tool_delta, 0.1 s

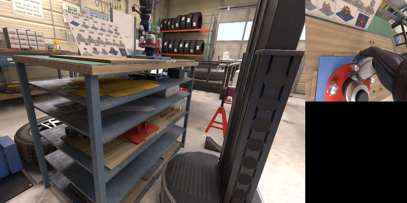R -68 -88 960, 12 93 -35, -29 37 88, 31, tips 12 17 104, 20 61 105, 5 61 105, -8 33 54, -18 33 49. Base. Camera 891, 2 30 95, 100 -5 0

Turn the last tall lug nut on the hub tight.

R501499500500475439501t500500500i500500500m500500500l500500501 B500500500
